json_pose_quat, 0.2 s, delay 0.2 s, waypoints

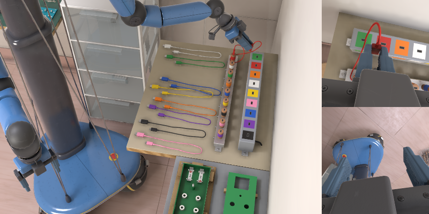R 441 -261 221, 0 0 -100, 0 -100 0, 94. L 379 706 145, 52 42 -74, 65 -76 2, 15. Base. Camera 1222 -356 1387, -51 37 -78, 62 79 -3
{"right": {"position": [0.441, -0.261, 0.221], "rotation": [0.000, 1.000, 0.000, 0.002], "gripper": 0.094}, "left": {"position": [0.379, 0.706, 0.145], "rotation": [0.115, -0.874, -0.329, -0.338], "gripper": 0.015}, "base": [0.000, 0.000, 0.000]}

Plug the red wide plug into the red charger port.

{"left": {"position": [0.410, 0.705, 0.123], "rotation": [0.146, -0.845, -0.303, -0.416], "gripper": 0.000}, "base": [0.000, 0.000, -0.001]}
